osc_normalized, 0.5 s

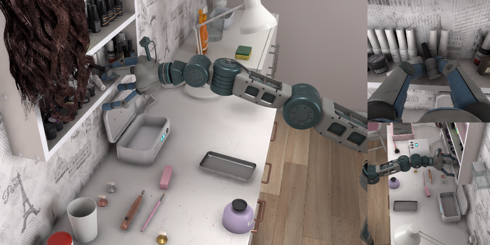R 715 682 1069, 65 73 -20, 43 -58 -69, 73, tips 0 -9 159, 26 0 166, 0 83 158, -83 0 157. Camera -322 1008 1612, 74 -40 -54, -48 -88 1

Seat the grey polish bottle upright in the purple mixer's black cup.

[-0.011, -0.017, 0.036, 0.000, 0.000, -0.001, 0.04, 0.000, -0.067, 0.007, 0.000, 0.000, 0.000, 0.000, 0.000, 0.000, 0.000, 0.000, 0.000]
